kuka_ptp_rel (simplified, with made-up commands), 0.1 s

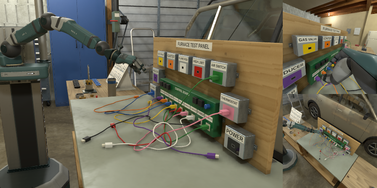R joints -51 57 62 -3 45, 554 676 200, 0 68 -74, 93 27 24, 19, tips 15 23 124, 15 72 126, 6 43 75. Torso joints 658. Base. Camera 1751 289 395, -92 30 -24, 31 95 0

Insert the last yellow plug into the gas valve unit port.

PTP_REL {A1 -0.01, A2 1.75, A3 -3.32, A4 4.63, A5 -8.70}
